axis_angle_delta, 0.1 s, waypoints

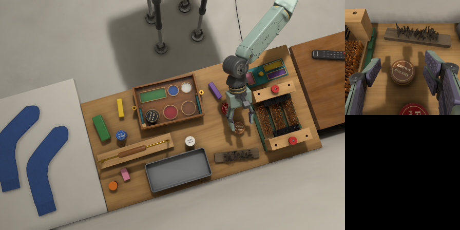R 835 -22 883, 78 -4 -62, -6 -100 -1, 70. Base. Camera 817 -311 1923, -10 4 -99, 34 94 0

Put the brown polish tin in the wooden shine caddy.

position: 0.5 -0.2 -3.5; rotation: -0.32 0.12 -0.94 1.0
base: 0.0 0.0 0.0
